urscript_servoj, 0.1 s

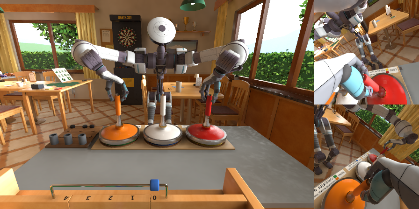R joints 142 57 -119 95 -42 69 100, 685 -277 276, 1 0 -100, -23 97 0, 37, tips 22 29 154, 30 86 155, 6 86 155. L joints 137 46 -116 85 134 -99 -122, 684 286 274, 0 2 -100, 92 39 1, 36, tips 22 -29 153, 30 -86 155, 5 -86 154. Torso joints 404. Base. Camera 1563 -43 505, -96 1 -29, 1 100 1
servoj([2.4781, 1.0007, -2.0811, 1.6609, -0.7301, 1.1961, 1.7388]) # right
rq_move(176) # right
set_thumb([0.022, 0.029, 0.154]) # right
set_index([0.030, 0.086, 0.155]) # right
set_middle([0.006, 0.086, 0.155]) # right
servoj([2.3957, 0.7953, -2.0205, 1.4885, 2.3370, -1.7262, -2.1279]) # left
rq_move(178) # left
set_thumb([0.022, -0.029, 0.153]) # left
set_index([0.030, -0.086, 0.155]) # left
set_middle([0.005, -0.086, 0.154]) # left
set_torso([0.404])
set_base([0.000, 0.000, 0.0000])

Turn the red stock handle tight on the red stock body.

servoj([2.4194, 0.8937, -2.0358, 1.5508, -0.7140, 1.4611, 1.3921]) # right
set_index([0.030, 0.087, 0.155]) # right
set_middle([0.006, 0.087, 0.154]) # right
servoj([2.4248, 0.9132, -2.0467, 1.5581, 2.4249, -1.4597, -1.7495]) # left
rq_move(177) # left
set_middle([0.005, -0.085, 0.154]) # left
set_torso([0.406])
set_base([0.000, 0.000, 0.0003])
